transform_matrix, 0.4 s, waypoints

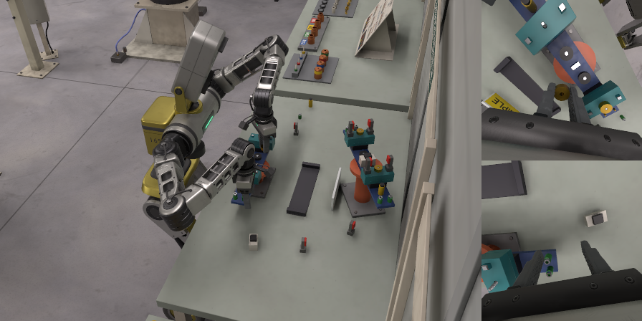R 330 -226 983, 6 1 -100, 15 -99 0, 66. L 323 -9 1033, 0 0 -100, -63 78 0, 23. Base. Camera 743 -1414 2206, -26 72 -64, 95 30 -5
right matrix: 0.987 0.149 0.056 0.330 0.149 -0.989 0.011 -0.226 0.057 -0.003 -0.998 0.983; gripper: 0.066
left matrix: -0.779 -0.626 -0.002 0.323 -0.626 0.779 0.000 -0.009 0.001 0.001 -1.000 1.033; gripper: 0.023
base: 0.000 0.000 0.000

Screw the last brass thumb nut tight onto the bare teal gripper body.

right matrix: 0.969 0.246 -0.004 0.360 0.246 -0.969 -0.002 -0.303 -0.005 0.001 -1.000 0.920
left matrix: -0.707 -0.707 -0.001 0.287 -0.707 0.707 -0.004 -0.095 0.004 -0.002 -1.000 1.036; gripper: 0.000
